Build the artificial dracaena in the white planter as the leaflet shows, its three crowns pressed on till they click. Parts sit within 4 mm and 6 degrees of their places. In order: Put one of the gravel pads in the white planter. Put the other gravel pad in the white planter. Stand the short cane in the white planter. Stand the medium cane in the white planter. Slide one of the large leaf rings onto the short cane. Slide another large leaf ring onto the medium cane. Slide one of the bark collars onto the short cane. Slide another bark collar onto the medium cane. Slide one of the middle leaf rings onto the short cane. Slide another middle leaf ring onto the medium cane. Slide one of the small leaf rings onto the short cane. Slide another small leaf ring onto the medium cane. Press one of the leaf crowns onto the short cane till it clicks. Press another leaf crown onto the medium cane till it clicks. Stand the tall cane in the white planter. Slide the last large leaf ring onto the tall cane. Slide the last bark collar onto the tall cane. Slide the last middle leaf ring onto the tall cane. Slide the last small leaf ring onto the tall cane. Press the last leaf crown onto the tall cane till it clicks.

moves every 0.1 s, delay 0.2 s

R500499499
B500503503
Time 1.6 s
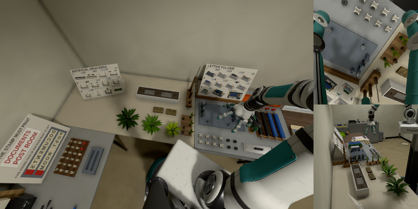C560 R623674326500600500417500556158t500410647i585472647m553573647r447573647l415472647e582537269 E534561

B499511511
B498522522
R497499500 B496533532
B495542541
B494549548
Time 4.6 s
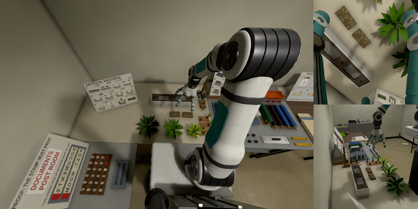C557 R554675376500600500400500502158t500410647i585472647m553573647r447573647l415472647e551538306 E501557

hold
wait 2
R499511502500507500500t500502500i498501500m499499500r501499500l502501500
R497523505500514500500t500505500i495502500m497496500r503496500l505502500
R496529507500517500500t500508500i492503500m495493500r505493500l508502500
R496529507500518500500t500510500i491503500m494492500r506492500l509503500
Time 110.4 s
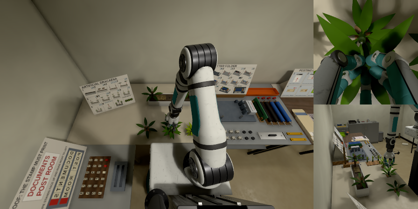C557 R531724353500600501439500579012t500485646i514495646m508511645r492511646l486496645e535562334 E500557

R479471541500495500500
R479472542500495500500
R478474543500495500500
R478474543500495500500m495492495
R478475543501495500500
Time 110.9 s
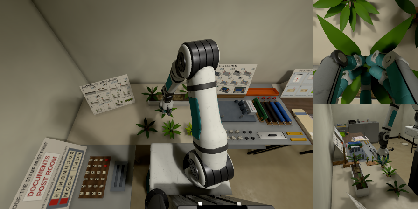C557 R519709375500600500433500574012t500485646i514495646m508511645r492511646l486496645e532556328 E500557

R478475543501495501500
R478476543500495501500
R478477544500495500500
R477478544501495500500
R477479544501496500500
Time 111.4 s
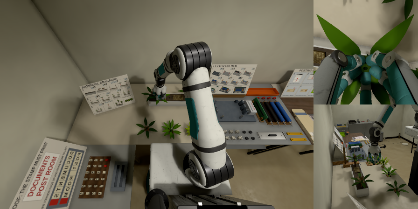C557 R506694402500600500425500566012t500485646i514495646m508511645r492511646l486496645e528561331 E500557

R478481543501496500500
R479484542501496500500
R483491534501497500500
R488500525500498501500
R494509513
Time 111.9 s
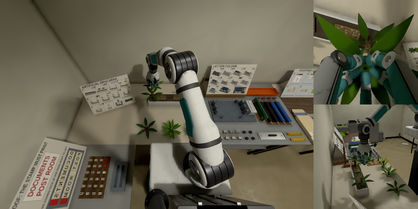C557 R494686423501600501421500561012t500485646i514495646m508511645r492511646l486496645e524571337 E500557

R498514504i489506493m495493495r507488492l510502494
R500510499
R501503498501500500500
hold
hold
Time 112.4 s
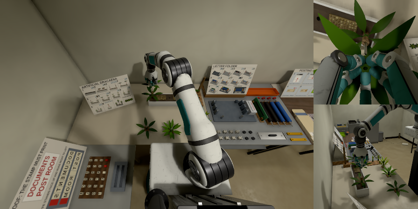C557 R492691428500600501420500560012t500485646i514496646m507511645r491511646l486495645e522581341 E500557

R501504500500499500500
R500509500499498499500
R500510499
R501507499
R502506498
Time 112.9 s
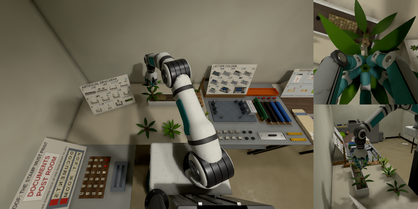C557 R491694428501600500419501559012t500485646i514496646m507511645r491511646l486495645e522583342 E500557

R502506498
R501504499
hold
Rt500509495i488505493m496493496l510503495
hold
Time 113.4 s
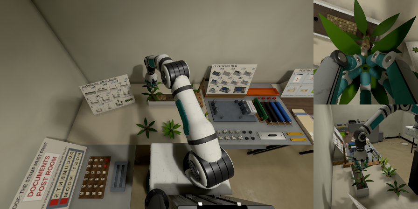C557 R492697428501600500419501559012t500485646i514496646m507511645r491511646l486495645e521586343 E500557

hold
hold
R501510499
R501522499
R502528499
R502524499
